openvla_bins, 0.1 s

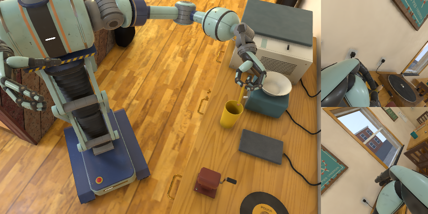R -257 -62 517, 99 13 11, -5 81 -58, 96, tips 15 -12 123, 21 106 124, 4 106 125, -13 107 122. L 279 -59 759, -54 84 -7, -80 -49 35, 0, tips 17 -35 106, 19 -53 108, 7 -44 68, -10 -41 60. Camera 1762, 1 -58 -82

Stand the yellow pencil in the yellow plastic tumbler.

128 128 128 128 128 128 255 128 128 128 128 128 128 128 128 128 128 128 128 126 132 133 128 128 128 1 128 128 128 128 128 128 128 128 128 128 128 128
